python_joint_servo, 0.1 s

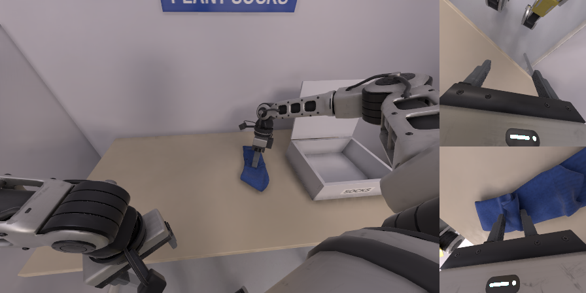R joints 95 59 -122 82 -66 71 -29, 427 -352 885, -20 22 -96, 65 -70 -29, 33. L joints 101 24 -109 136 86 -72 122, 248 61 956, 0 0 -100, -19 98 0, 89. Torso joints 453. Base. Head -26 41. Camera 116 -37 1334, 68 -33 -66, -43 -90 0
right.servo_j([1.662, 1.025, -2.130, 1.425, -1.151, 1.234, -0.502])
right.gripper.move(0.033)
left.servo_j([1.759, 0.417, -1.910, 2.370, 1.502, -1.264, 2.122])
left.gripper.move(0.089)
torso.move(0.453)
base.move(0.000, 0.000, 0.000)
head.move(-0.450, 0.719)

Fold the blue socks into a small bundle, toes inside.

right.servo_j([1.700, 1.023, -2.108, 1.384, -1.145, 1.303, -0.540])
right.gripper.move(0.044)
left.servo_j([1.758, 0.418, -1.910, 2.370, 1.502, -1.264, 2.121])
head.move(-0.448, 0.719)
